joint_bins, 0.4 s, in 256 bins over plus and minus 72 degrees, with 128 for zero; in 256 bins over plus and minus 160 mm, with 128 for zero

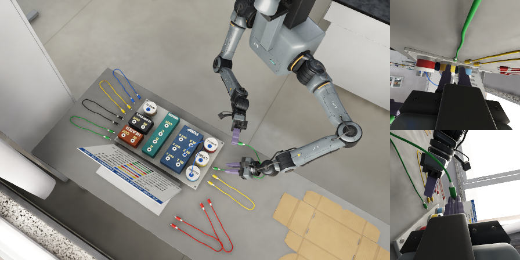R joints 30 -9 -64 94 19 -31 -76, 497 291 904, 71 70 0, 1 -1 100, 4. L joints 105 79 -123 100 -20 21 -106, 571 364 811, 56 -60 -57, 73 69 0, 21. Torso joints 216. Base. Camera 1021 625 2249, -27 -33 -91, -83 56 4

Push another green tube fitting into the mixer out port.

128 128 128 128 128 128 128 0 120 116 129 122 137 124 133 57 128 128 128 128
